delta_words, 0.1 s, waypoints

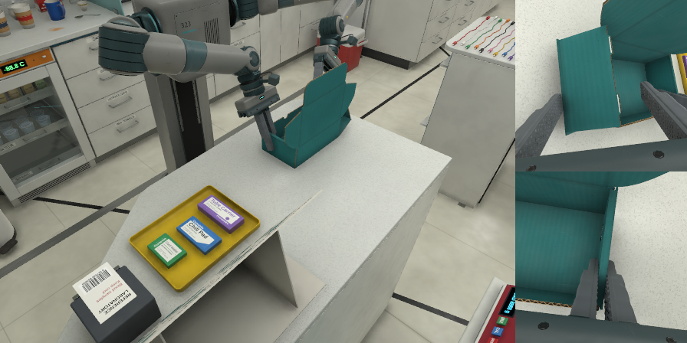R 31 681 874, 30 90 -30, -71 0 -71, 9. L 203 637 1045, -14 66 -74, -51 -69 -52, 108. Base. Camera 718, -1 67 74, 100 2 0

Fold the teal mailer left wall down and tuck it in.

R down 3 tipaway 0 close 8 L left 17 up 20 near 18 tipnear 4 tipleft 4 close 3 B500500500
